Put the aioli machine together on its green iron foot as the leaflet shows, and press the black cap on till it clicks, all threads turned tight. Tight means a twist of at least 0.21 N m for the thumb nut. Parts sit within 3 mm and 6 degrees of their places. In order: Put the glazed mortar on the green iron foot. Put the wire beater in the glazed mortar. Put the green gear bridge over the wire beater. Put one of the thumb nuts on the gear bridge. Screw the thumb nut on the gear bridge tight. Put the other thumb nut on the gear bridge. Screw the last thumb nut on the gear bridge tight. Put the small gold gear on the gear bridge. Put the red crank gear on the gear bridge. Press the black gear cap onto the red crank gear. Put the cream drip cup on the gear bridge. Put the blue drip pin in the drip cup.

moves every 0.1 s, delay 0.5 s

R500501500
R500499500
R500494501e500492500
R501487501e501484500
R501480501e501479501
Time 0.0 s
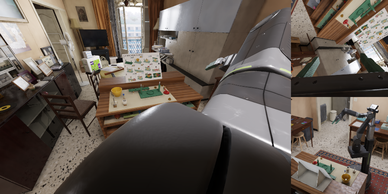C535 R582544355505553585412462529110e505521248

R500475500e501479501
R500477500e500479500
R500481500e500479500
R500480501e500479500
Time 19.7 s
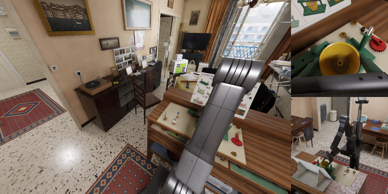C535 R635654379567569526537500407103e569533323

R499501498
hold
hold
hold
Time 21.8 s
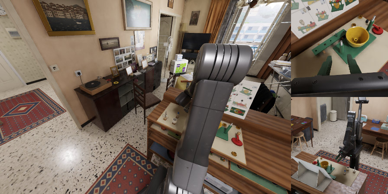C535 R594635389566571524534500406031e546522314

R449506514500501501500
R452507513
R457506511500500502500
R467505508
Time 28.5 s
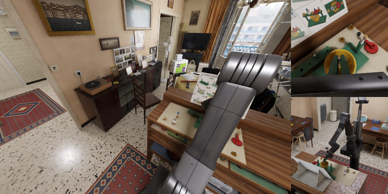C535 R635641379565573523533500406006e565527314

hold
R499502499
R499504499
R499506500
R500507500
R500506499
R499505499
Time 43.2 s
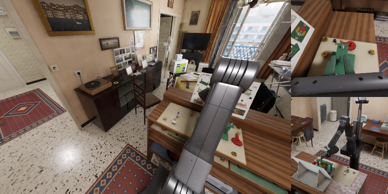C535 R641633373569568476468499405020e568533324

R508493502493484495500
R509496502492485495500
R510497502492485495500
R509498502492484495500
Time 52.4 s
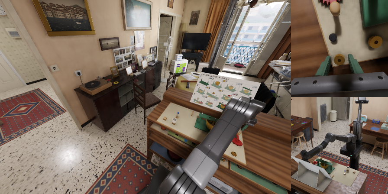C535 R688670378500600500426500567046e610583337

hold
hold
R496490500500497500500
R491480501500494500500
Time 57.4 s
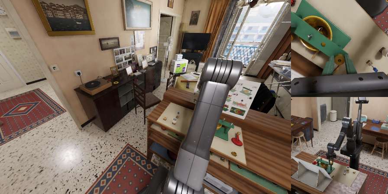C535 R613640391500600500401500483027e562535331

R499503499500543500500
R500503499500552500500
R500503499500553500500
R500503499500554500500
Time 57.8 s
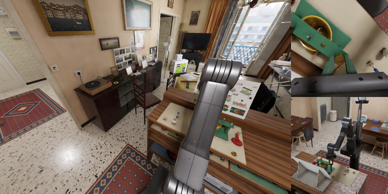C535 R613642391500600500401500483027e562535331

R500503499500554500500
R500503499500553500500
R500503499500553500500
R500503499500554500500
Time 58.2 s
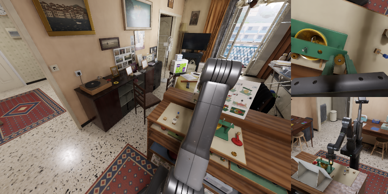C535 R613642391500600500405500532027e562535331

R500503499500554500500
R500503498500553500500
R501503498500553500500
R501503498500553500500
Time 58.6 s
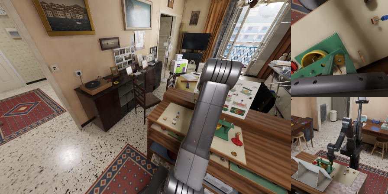C535 R613642392500600500456500590027e562535331

R500503498500554500500
R500503498500554500500
R500503497500551500500
R500503497500539500500
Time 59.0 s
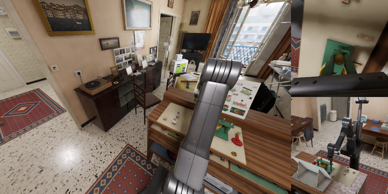C535 R613642392500600500532500595027e562535331

R500503497499526500500
R500503497499519500500
R500503498500518500500
R500503498500518500500
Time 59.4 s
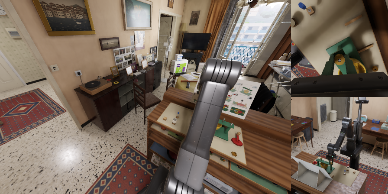C535 R613642392500600500590500544027e562535331

R500503498500517500510
R500503498500511500500
hold
hold
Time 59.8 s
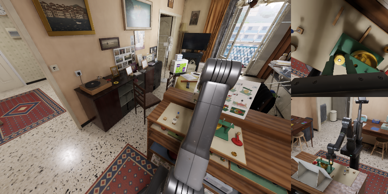C535 R613642392500600500600500501026e562535331

hold
hold
R499500499
hold
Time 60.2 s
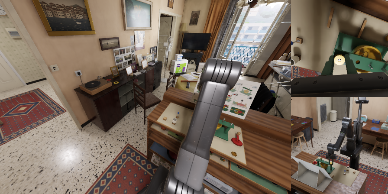C535 R613642391500600500598500479037e562535331

hold
R500500499500478500500
R500500499500455500500
R500501499500446500500
R499501499500445500500
R499501499500445500500
R499500499500445500500
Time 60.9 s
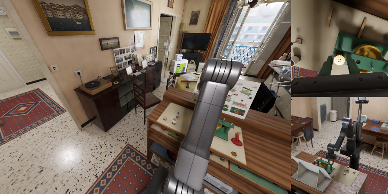C535 R613642391500600500598500482036e562535331

R500500499500445500500
R500500499500445500500
R500501499500445500500
R499501499500445500500
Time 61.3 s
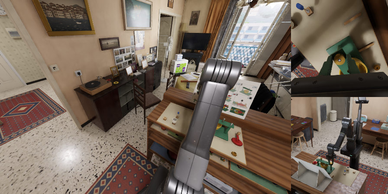C535 R613642391500600500582500558036e562535331

R499501499500445500500
R500500499500445500500
R500500499500446500500
R500500499500446500500
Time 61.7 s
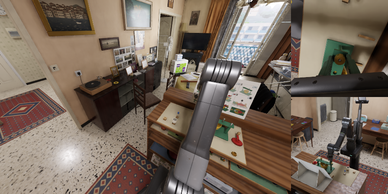C535 R613642391500600500514500599036e562535331

R499501499500445500500
R499501499500445500500
R499500499500445500500
R500500499500445500500
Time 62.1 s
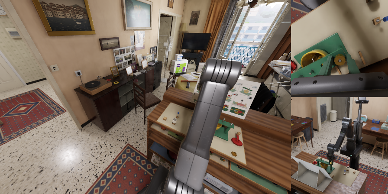C535 R613642391500600500437500578036e562535331

R500500499500445500500
R500501499500445500500
R499501500500445500500
R499500500500445500500
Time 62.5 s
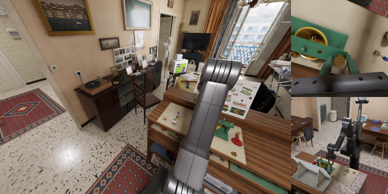C535 R613642391500600500400500508036e562535331

R500500499500445500500
R500500499500445500500
R500501499500446500500
R499501499500446500500
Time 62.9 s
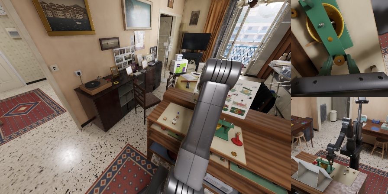C535 R613642391500600500427500432036e562535331

R499501499500445500500
R499500499501448500500
R500500499501468500500
R500500499500489500500
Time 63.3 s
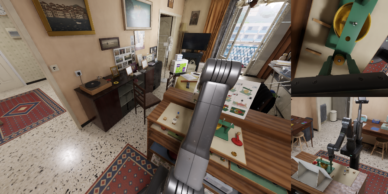C535 R613642391500600500499500400036e562536332

hold
R499501499500500500479
hold
hold
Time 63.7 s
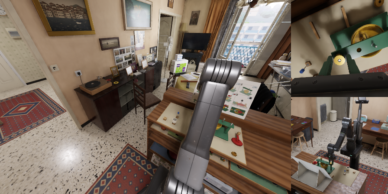C535 R613642391500600500568500427036e562535331

R500500499
hold
hold
R500500499500504500500
R500500499500523500500
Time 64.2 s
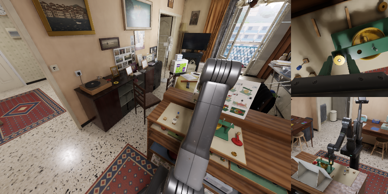C535 R613642391500600500571500429036e562535331

R500500499500543500500
R500500499500552500500
R500500499500554500500
R500500499500555500500
R500500498500555500500
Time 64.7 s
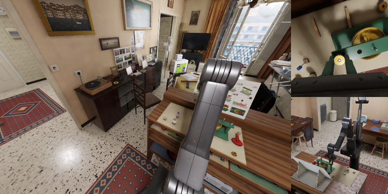C535 R613642391500600500569500428026e562535331

R500500498500555500500
R500500498500555500500
R500500498500555500500
R500500498500555500500
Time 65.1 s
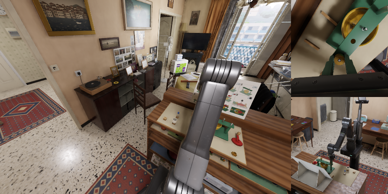C535 R613642391500600500506500400026e562535331

R500500498500555500500
R500500497500555500500
R500500497500555500500
R500500497500555500500
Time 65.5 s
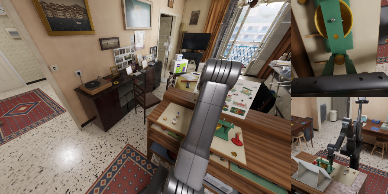C535 R613642391500600500431500427026e562535331

R499500497500555500500
R499499497499555500500
R499499497499555500500
R499499498500555500500
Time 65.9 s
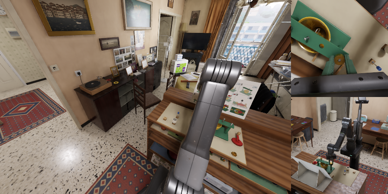C535 R613642391500600500400500501026e562535331

R499499498500555500500
R499499498500555500500
R499499498500555500500
R499499498500555500500
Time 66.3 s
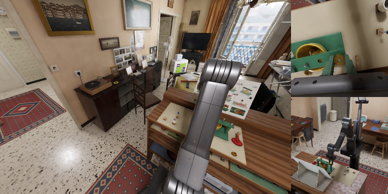C535 R613643391500600500432500573026e562535331

R499499498500555500500
R499499499500555500500
R499499499500555500500
R499499499500555500500
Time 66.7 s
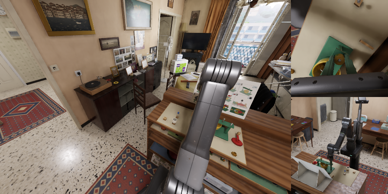C535 R613643391500600500507500600026e562535331

R499499499500555500500
R499499499500551500510
R499499499500532500500
R500499499500512500500
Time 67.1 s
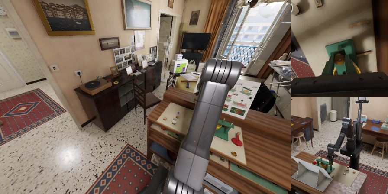C535 R613643391500600500578500563026e562535331

hold
hold
R499501499500500500500
hold
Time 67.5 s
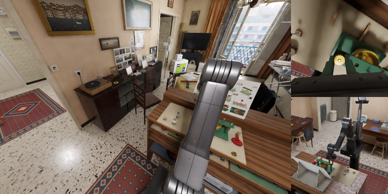C535 R613643391500600500599500488026e562535331

hold
hold
R500500499500478500500
R500500499500456500500
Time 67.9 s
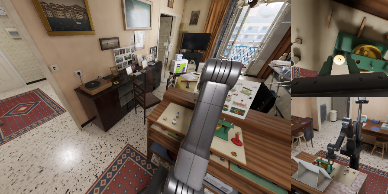C535 R613642391500600500598500478036e562535331

R500500499500448500500
R499500499500448500500
R499500499500447500500
R499501499500447500500
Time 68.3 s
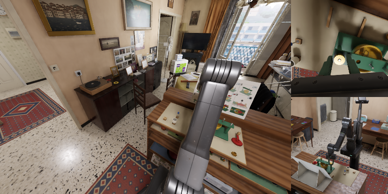C535 R613642391500600500598500481036e562535331

R500501499500447500500
R500500499500447500500
R500500499500447500500
R499500499500447500500
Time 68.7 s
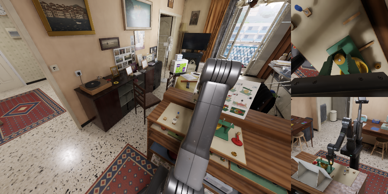C535 R613642391500600500584500555036e562535331

R499501499500447500500
R500501499500448500500
R500500499499448500500
R500500499499447500500
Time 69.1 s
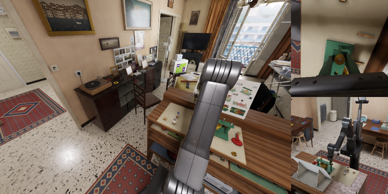C535 R613642391501600500520500598036e562535331

R499501499500447500500
R499501499500447500500
R500500499500447500500
R500500499500447500500
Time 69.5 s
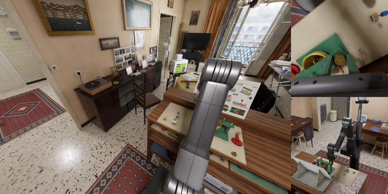C535 R613642391500600500445500584036e562535331

R500500499500447500500
R499500499500447500500
R499500499500448500500
R499501499500448500500
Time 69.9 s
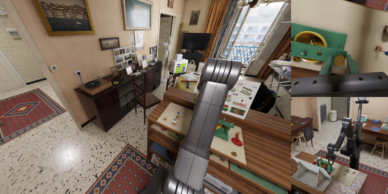C535 R613642391500600500402500520036e562535331

R500501500500447500500
R500501500500447500500
R500500499500447500500
R499500498500447500500
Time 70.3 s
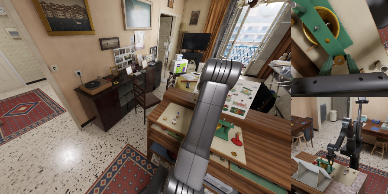C535 R613642391500600500417500444036e562535331

R499500499500447500500
R500500499500451500500
R500501499500469500500
hold
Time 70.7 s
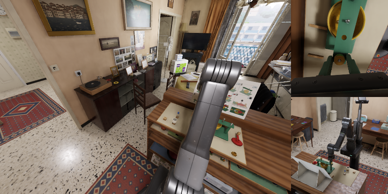C535 R613642391500600500480500402036e562536332

hold
R499500499501500500480
hold
hold
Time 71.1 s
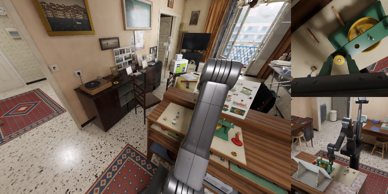C535 R613642391500600500551500414036e562535331

hold
R500500499499504500500
R500500499499522500500
R500500499500541500500
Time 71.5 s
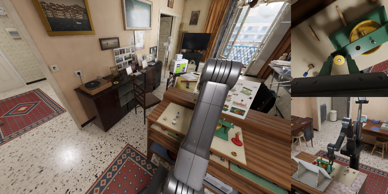C535 R613642391500600500554500416036e562535331

R500500499500551500500
R500500499500553500500
R500500498500553499500
R500500498500553499500
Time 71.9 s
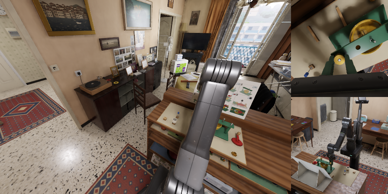C535 R613642391500600500549500413027e562535331

R500500498500553500500
R500500498500552500500
R500500498500552500500
R500500498500553500500
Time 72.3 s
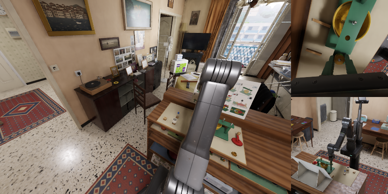C535 R613642391500600500477500403027e562535331

R500500497500553500500
R500500497500553500500
R500500497500553500500
R499500497500553500500
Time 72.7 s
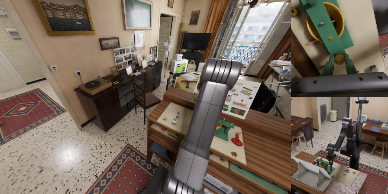C535 R613642391500600500415500447027e562535331

R499500497500553500500
R499500497500553500500
R499500498500553500500
R499500498500552500500
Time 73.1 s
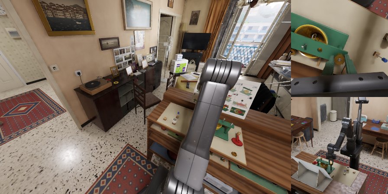C535 R613642391500600500403500523027e562535331

R499500498500552500500
R499500498500553501500
R499500498500553500500
R499500498500553500500
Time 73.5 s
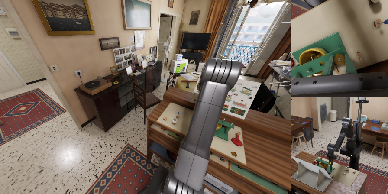C535 R613642391500600500448500585027e562535331

R499500498500553500500
R499500499500553500500
R499500499500553500500
R499500499500552500500
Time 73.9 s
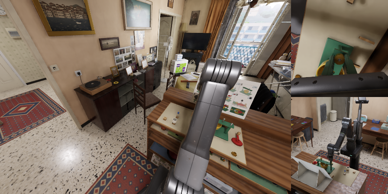C535 R613642391500600500523500597027e562535331

R499499499500552500500
R499499499500549500510
R500499499500532500509
hold
